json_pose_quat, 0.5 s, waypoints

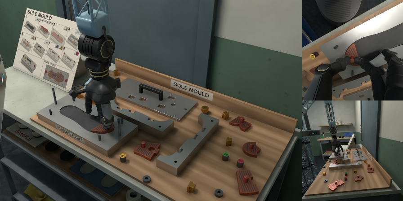R 434 235 75, 0 0 -100, -11 99 0, 7, tips 0 -18 175, 30 94 176, 0 13 177, -30 96 176. Base. Camera 314 -640 729, 26 79 -55, 95 -32 0
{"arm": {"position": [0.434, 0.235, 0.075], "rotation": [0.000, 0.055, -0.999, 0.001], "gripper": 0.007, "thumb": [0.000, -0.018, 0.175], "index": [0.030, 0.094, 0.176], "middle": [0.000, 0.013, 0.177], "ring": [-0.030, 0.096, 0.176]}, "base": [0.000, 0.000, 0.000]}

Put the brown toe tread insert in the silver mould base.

{"arm": {"position": [0.435, 0.234, 0.072], "gripper": 0.000, "thumb": [0.000, -0.012, 0.173], "middle": [0.000, 0.004, 0.174], "ring": [-0.030, 0.095, 0.176]}}
